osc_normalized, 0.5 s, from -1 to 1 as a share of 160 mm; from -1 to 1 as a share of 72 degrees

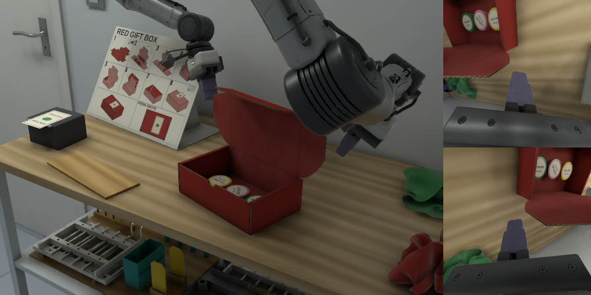R 353 -182 1031, -30 36 -88, -56 68 47, 0. L 185 206 1032, 6 -46 -88, -12 88 -47, 0. Base. Camera -170 -1025 1472, 27 87 -42, 95 -30 0

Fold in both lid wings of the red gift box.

[-0.071, 0.081, 0.001, 0.000, 0.000, 0.000, 1.00, 0.006, -0.099, -0.001, 0.000, 0.000, 0.000, 1.00, 0.000, 0.000, 0.000]
